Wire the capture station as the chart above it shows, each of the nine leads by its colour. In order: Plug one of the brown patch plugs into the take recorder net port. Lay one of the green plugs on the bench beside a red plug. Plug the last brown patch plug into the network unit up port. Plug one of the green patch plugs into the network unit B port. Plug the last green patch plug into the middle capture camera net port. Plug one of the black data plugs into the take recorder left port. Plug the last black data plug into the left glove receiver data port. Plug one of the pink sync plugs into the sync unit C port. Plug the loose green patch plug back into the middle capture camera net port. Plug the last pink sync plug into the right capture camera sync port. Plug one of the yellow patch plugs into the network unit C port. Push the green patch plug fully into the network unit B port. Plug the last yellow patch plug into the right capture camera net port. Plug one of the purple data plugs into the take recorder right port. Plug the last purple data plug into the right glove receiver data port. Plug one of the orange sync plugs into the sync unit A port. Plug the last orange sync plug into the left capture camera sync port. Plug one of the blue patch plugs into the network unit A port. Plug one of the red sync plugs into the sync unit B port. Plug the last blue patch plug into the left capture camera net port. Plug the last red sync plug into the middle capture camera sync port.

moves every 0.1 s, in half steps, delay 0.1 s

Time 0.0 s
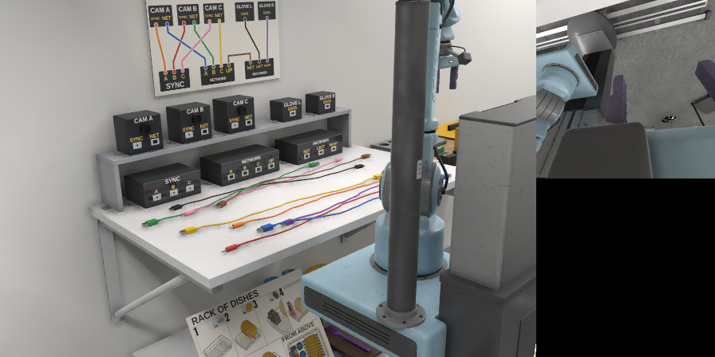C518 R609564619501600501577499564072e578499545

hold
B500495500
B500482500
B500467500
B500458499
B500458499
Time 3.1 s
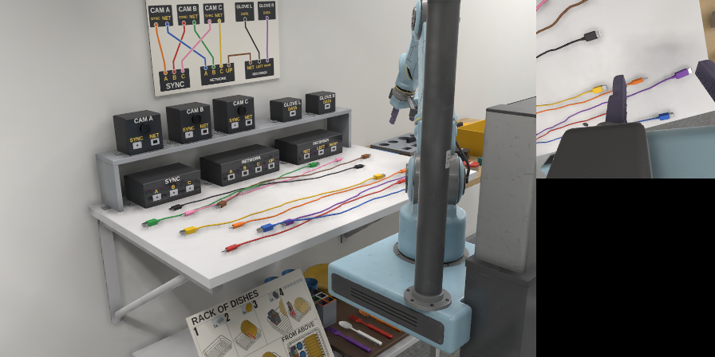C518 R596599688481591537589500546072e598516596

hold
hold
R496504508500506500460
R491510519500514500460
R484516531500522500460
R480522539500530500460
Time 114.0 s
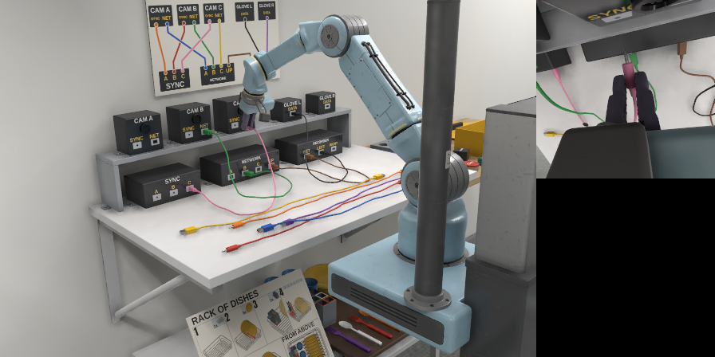C518 R476594667474591532577500564010e541524592

hold
hold
hold
hold
hold
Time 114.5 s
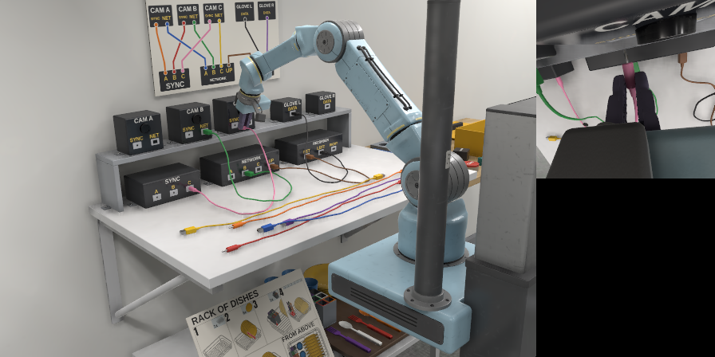C518 R474594669473591533577500564010e540527593

hold
R498500500
R496498504508500508500
R494496506515500513500
R494494506511500509500
R492500508504500504500
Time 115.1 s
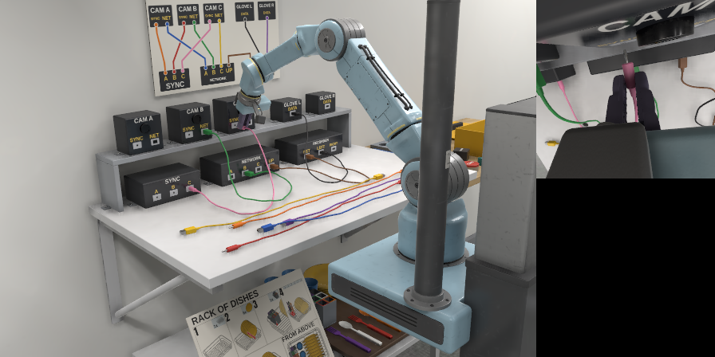C518 R473594670470588536577500564010e541525592

R492502508
R494500508
R492498508
R492500508
R490500509
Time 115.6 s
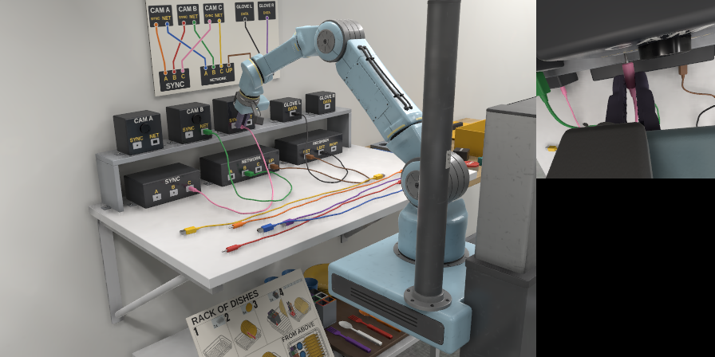C518 R472593672468586539577500564010e540526593

R490500509
R491500511
R489500513
R487500515
R487500515
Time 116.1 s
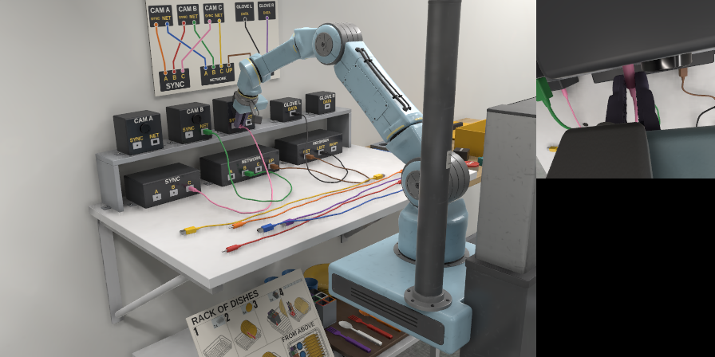C518 R470593673468587539577500563010e539528594

hold
hold
R494500508
R496500504504498504511
R498500502
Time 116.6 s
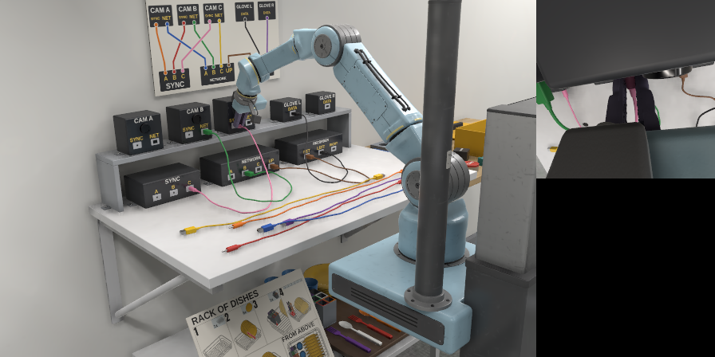C518 R470593674469587538577500563010e538529595

hold
hold
R502498500
R504482494500502500500
R511466483500506498500
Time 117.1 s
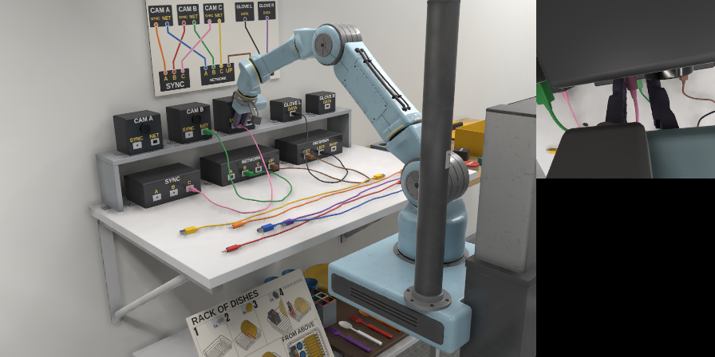C518 R470593674467586539577500564021e539528595

R532460462500516498500
R551462445500526500500
R569470444498534498500
R575482453498536498500
R582498469498538498500
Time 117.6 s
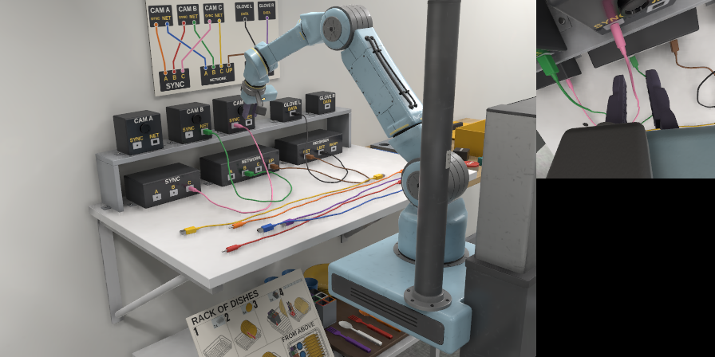C518 R478584664474586544586500552021e543517581

R589512481498538498500
R594526494496538498500
R596536504496538498500
R601540508498538498500
R599542508498538498500
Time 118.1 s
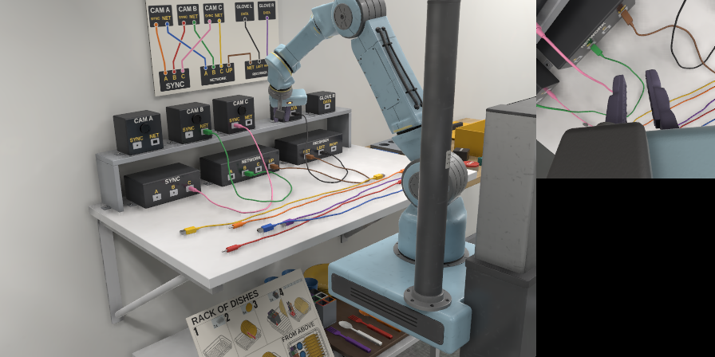C518 R505588659492588548599500515021e548510571

R599540510498538498500
R599542510498538498500
R599540508498538500500
R599542508496538500500
R599542510496538500500
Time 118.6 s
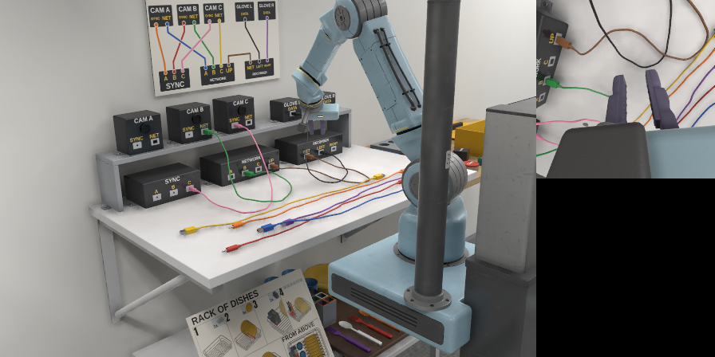C518 R532599661510588546598500479021e549510572

R597540510498538500500
R599540508498538500500
R597540508498538500500
R597542506498536500500
R593548507498536502500
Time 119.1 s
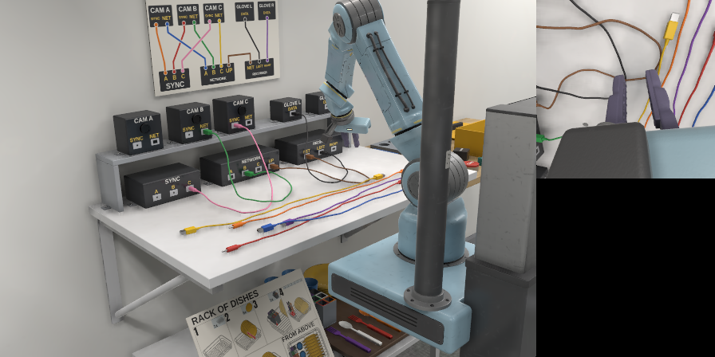C518 R559611663524590537584500446021e549514580

R574556506498534502500
R554564503498530500500
R530558502500520500500
R512542501500510500500
R502520500
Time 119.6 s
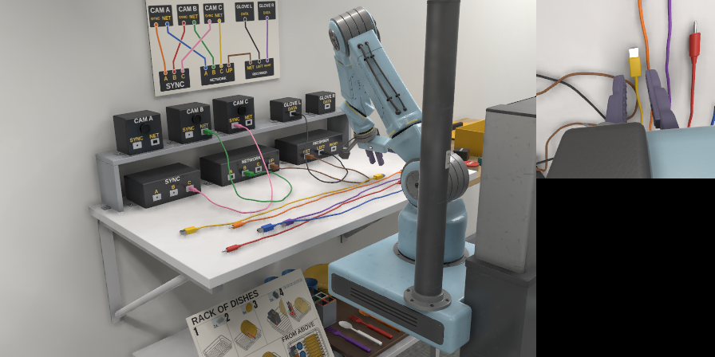C518 R577626664532591528565500424021e548522593

hold
R500500498
hold
hold
hold
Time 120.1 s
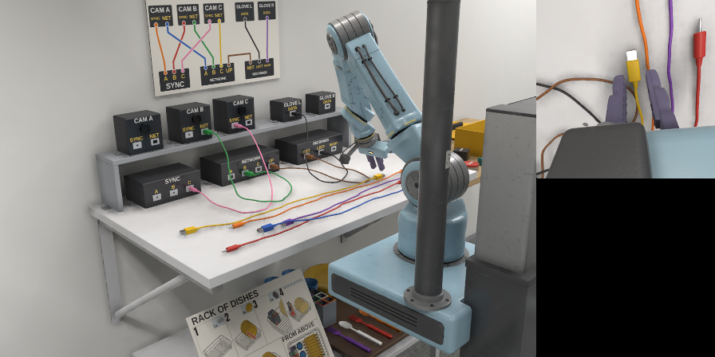C518 R577629664533591527564500423021e547524595

R498516502500506500500
R498532502500510500500
R496532506
R496522506500502500500
R494516508
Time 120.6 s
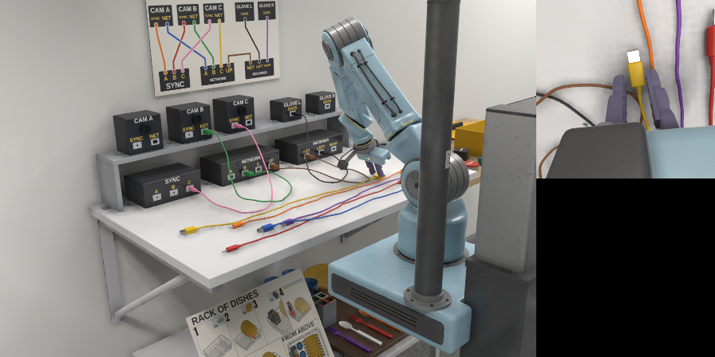C518 R577634664534591526561500421021e544527598

R492512508
R494506504
R498502502
hold
R500500500500500500478
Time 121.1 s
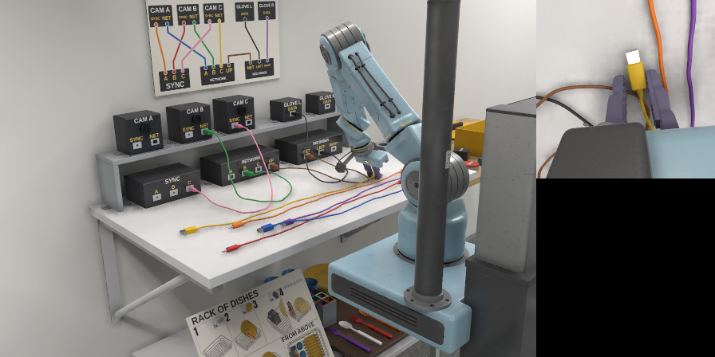C518 R576637666534591526560500420021e543530600

hold
hold
hold
hold
hold
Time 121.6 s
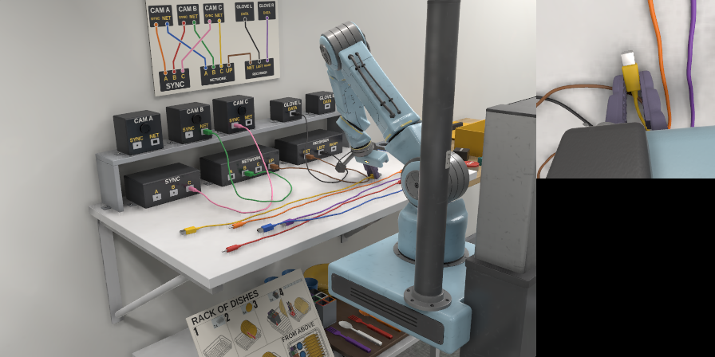C518 R576637666534591526560500420015e543530600

R500496500
R498484502500496500500
R494468502500490500500
R490456503500480500500
R484448503500472500500
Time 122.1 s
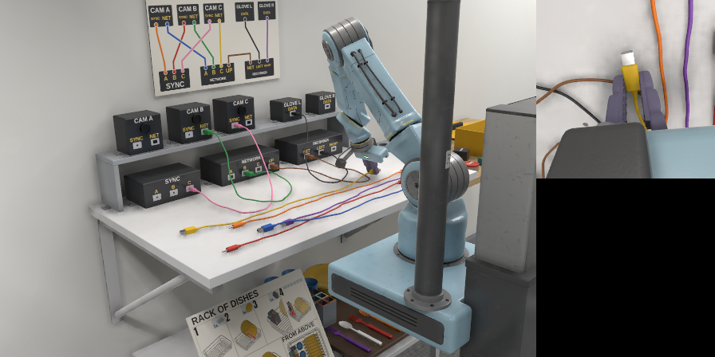C518 R575632666532591527565500424014e544527598

R476446505500466500500
R468448506500464500500
R454462509500464500500
R438476510500464500500
R428490508500464500500
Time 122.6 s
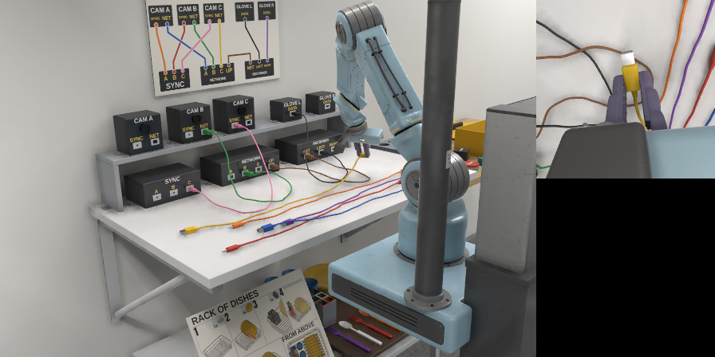C518 R565619668522590536586500449014e552518590

R424498507500462502500
R424500503500462502500
R426500498500464500500
R429500490500464500500
R435502486500464500500
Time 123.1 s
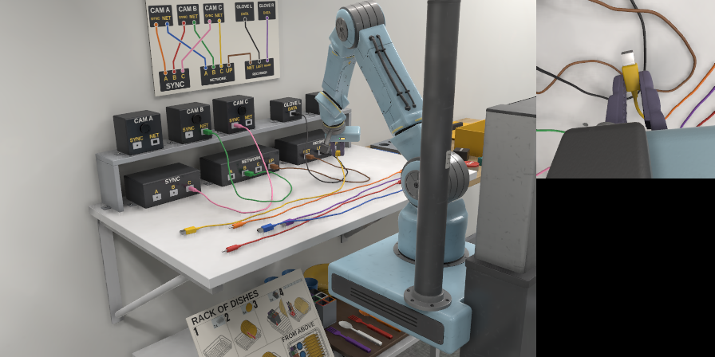C518 R545618669508591542598500481014e552517588

R441500481500464502500
R441500477498462502500
R444500473500462500500
R448500469500464500500
R450500465500464500500
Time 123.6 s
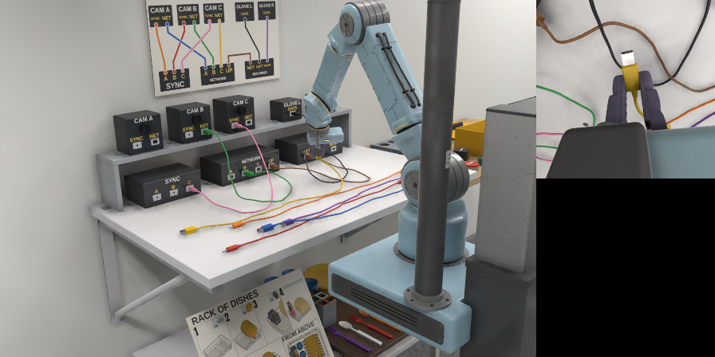C518 R530618664495591542599500513014e554516587

R452500465500464500500
R450500465500462500500
R448502469498464502500
R439510480498464502500
R430520498500466500500
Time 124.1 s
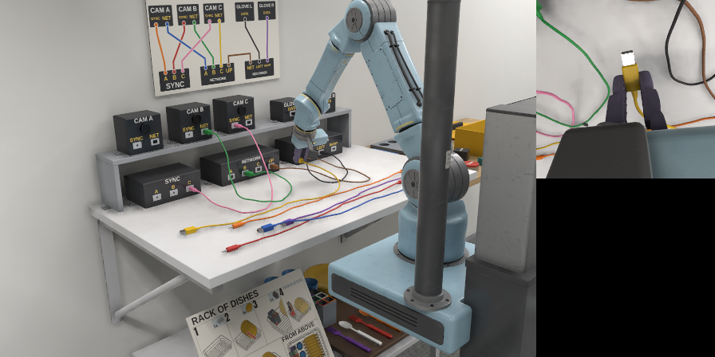C518 R514619654479591537587500549014e557514588

R423532525500474500500
R425540549500484500500
R433542560e468564562
R447536557e471560552
R463526546e474546536
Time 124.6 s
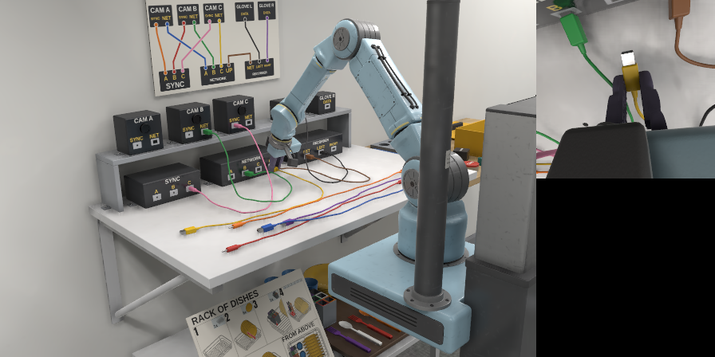C518 R496627663474591532577499564014e551527601

R472518532e481532523
R487508515e490516509
Re496504502
hold
hold
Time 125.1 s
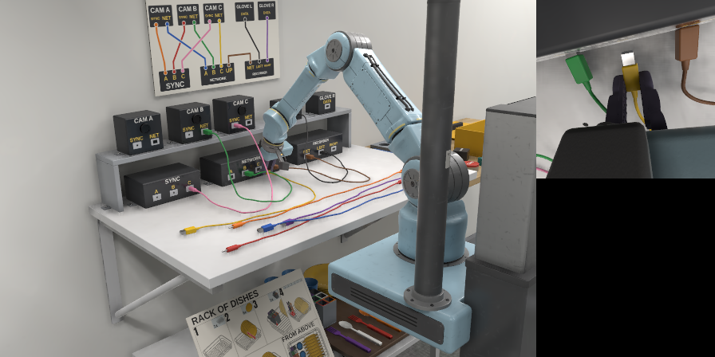C518 R490631670474591533577499564014e547534607

R500502502
R496500504
R494500506
R494500506
R494500506
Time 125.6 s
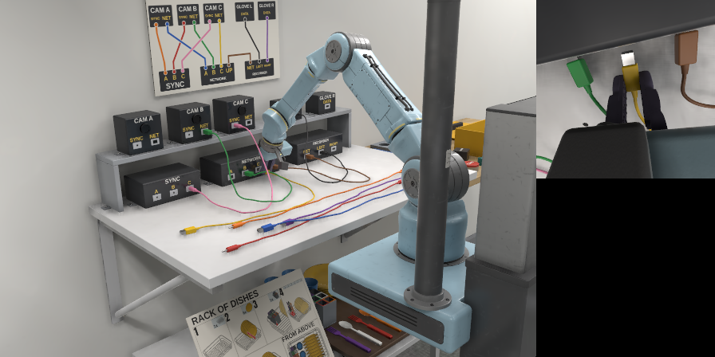C518 R489632671474591533577499563014e547535607

R492500508
R492500508
R494500508
R494500508
R493500510
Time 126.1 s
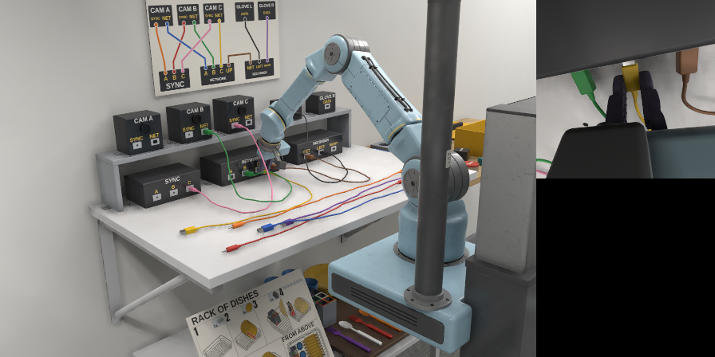C518 R488631673474591532577500564014e546537608

R493502510
R493502510
R491502515
R489502517
R489502515
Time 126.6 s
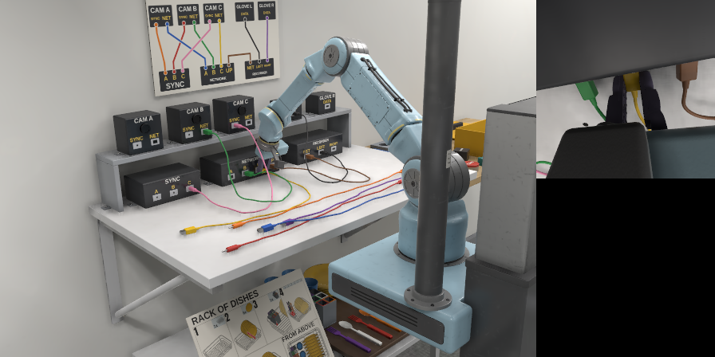C518 R486631675474591532577500563014e545538609

hold
hold
R494502508
R498502504502498502510
R498502504502498502507
hold
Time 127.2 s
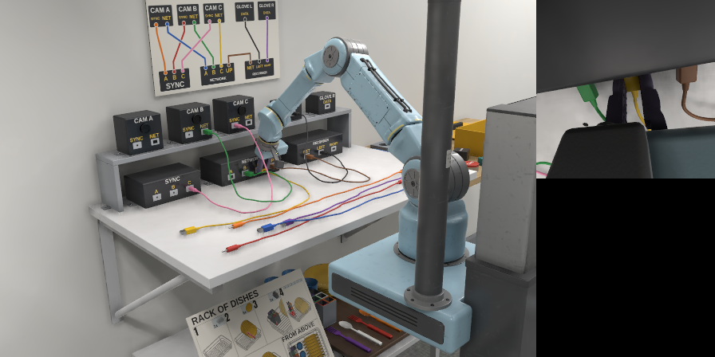C518 R486631675474591532577500564016e545538610

hold
R502496500
R502482498
R498468492
R481472479
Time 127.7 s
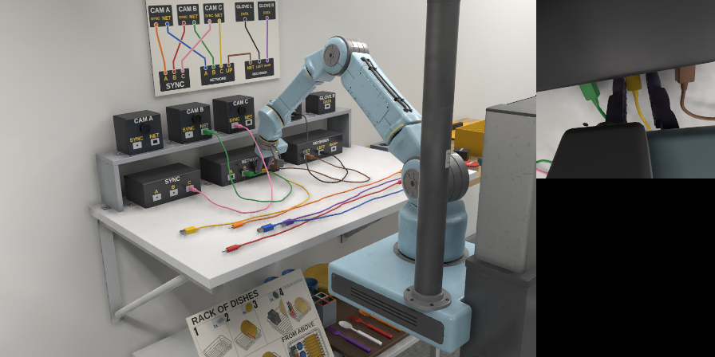C518 R486629675473591533577500564022e546538609

R464486464
R458494460
R462500464500500500505
R473514476
R485524489
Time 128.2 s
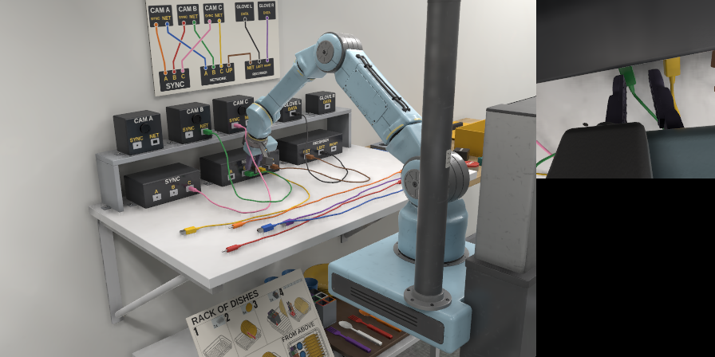C518 R477627666473591533577500564027e541535603

R496524496
R500520498
R502512502
R504504504
hold
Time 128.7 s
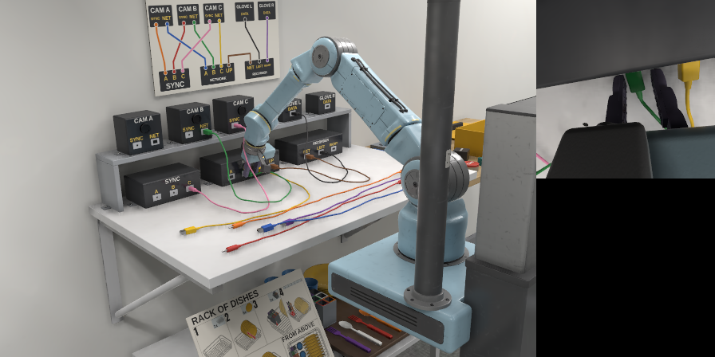C518 R476632665473591533577500564027e538537603

hold
R500500500500500500473
hold
hold
hold
hold
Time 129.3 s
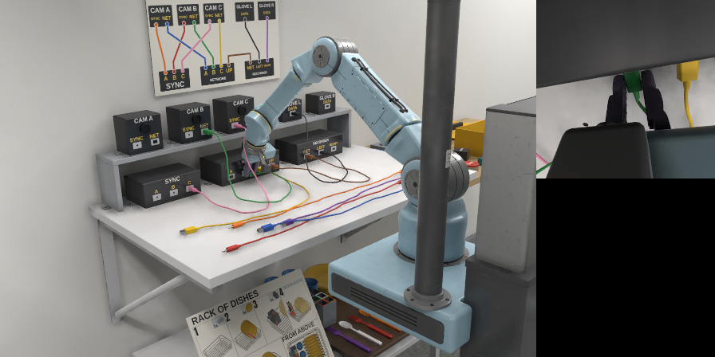C518 R476631665473591533577500564017e538537604

hold
hold
R500500504
R498500506
R496500506500502500500
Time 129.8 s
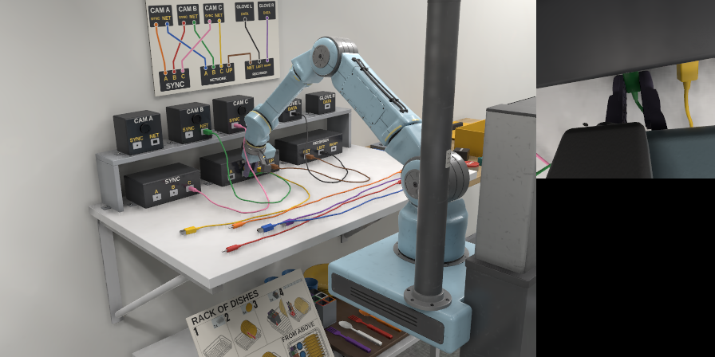C518 R476631665473591532577500564014e538537604

R494500508
R493502510
R493502512
hold
R494500508
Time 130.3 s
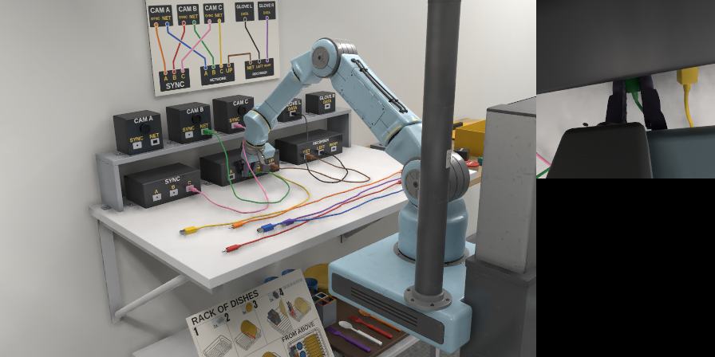C518 R476631666474591532577500563014e537538604

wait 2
R496500506
R498500504502498502510
R500500504502500500507
R500502502500500500500
hold
R502498502
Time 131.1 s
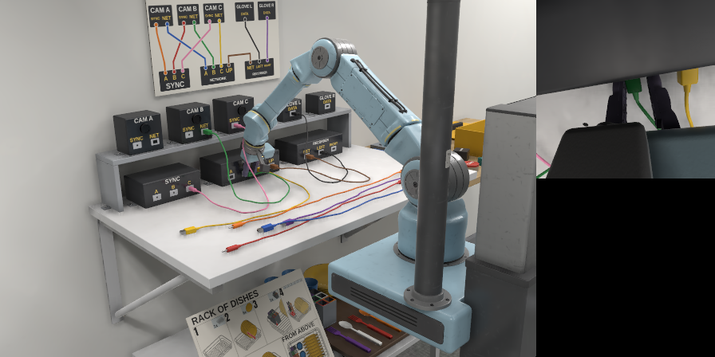C518 R476631666473591532577500564022e538538604

R504482496
R509468485502496500500
R528464462502488500500
R544472439500480500500
R558476426500474500500
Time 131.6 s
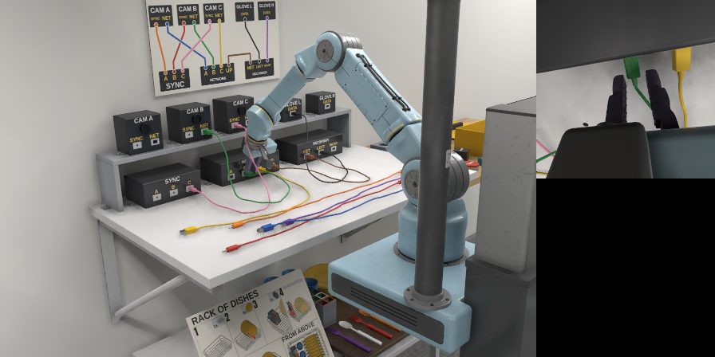C518 R478626662472591532574500567022e542532601

R561478422500472500500
R565476420498472500500
R565476418498470500500
R563478418498470500500
R555480415500470500500
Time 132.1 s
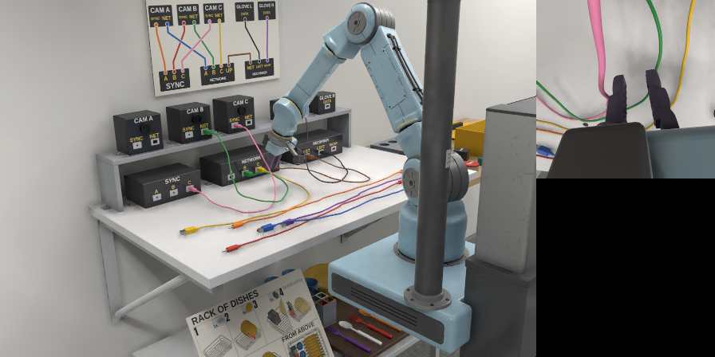C518 R495620641464590523555500584022e560517594

R529484408500468500500
R496490400498466500500
R464498404498466500500
R444502407498468500500
R435504414500470498500
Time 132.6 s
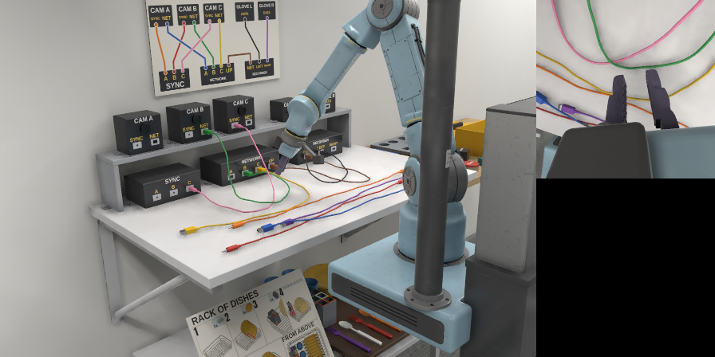C518 R499616615459590512527500596022e570510586

R435504416500470500500
R431504416498470500500
R429504422498470500500
R423502424500470500500
R423502426500468500500
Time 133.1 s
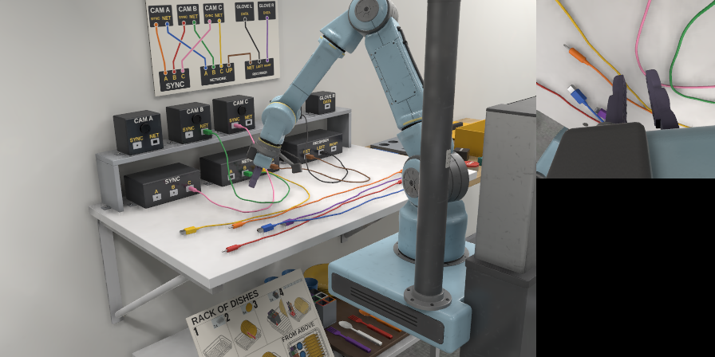C518 R480617593458591499499500600022e557512585

R422502433500468500500
R416504435500468500500
R414506437500468502500
R418510443500470502500
R429528452500470500500e437558520
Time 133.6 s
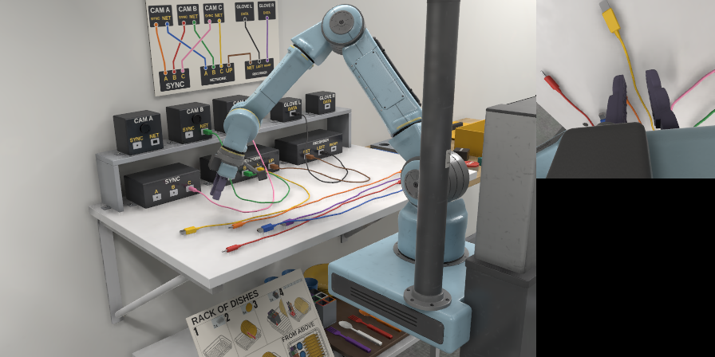C518 R457618574460591487469500595022e541521586

R446546463500474500500
R471546482498484500500
R490536493498492500500
R498520500500496502500
hold
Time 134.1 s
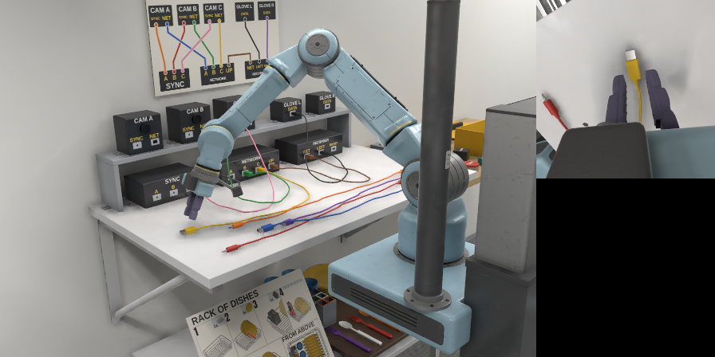C518 R445628566464591479451501587022e528534591

R502500500
hold
R500502502
R500512500
R500522498500498500500
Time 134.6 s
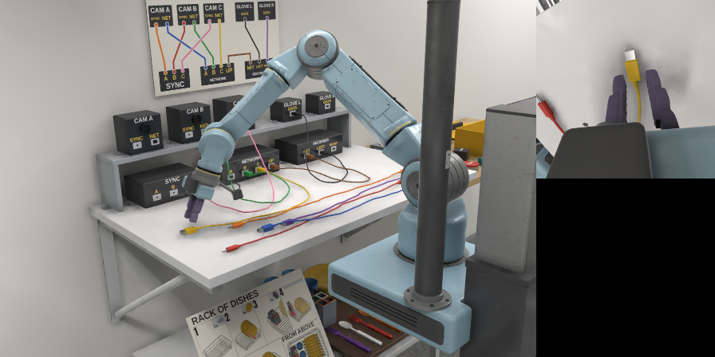C518 R445629566463591479450500587022e527534591

R500526498
R500524498500498500500
R502522500
R500516500
R500508500
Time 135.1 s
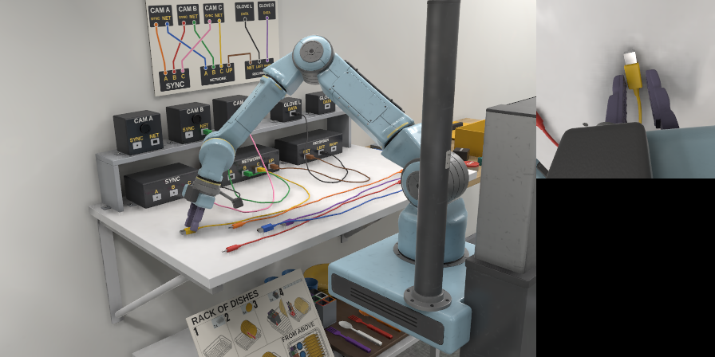C518 R445635566464591478449500586022e525537592

hold
hold
R500500500500500500478
hold
hold
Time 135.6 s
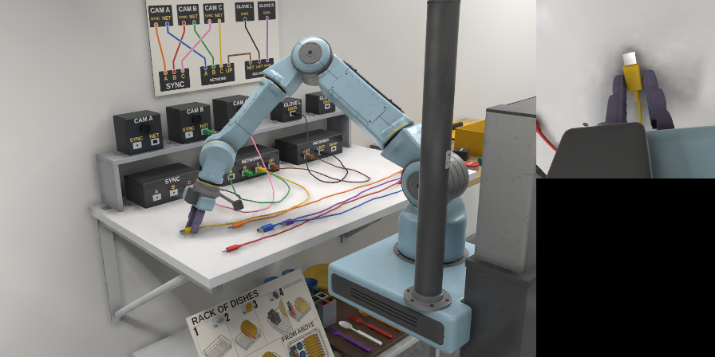C518 R445636566463591479449500586016e524538592

hold
hold
hold
R500498500
R502482504500504500500
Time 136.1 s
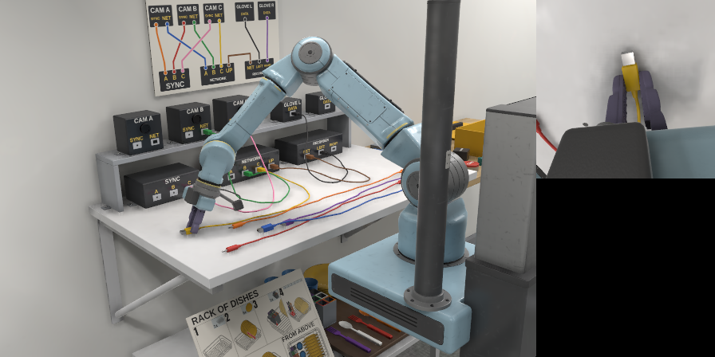C518 R445636566463591479449500586014e524538592

R504460508500508500500
R511434517500518500500
R516418527500526498500
R522410537500532498500
R527410546500536500500
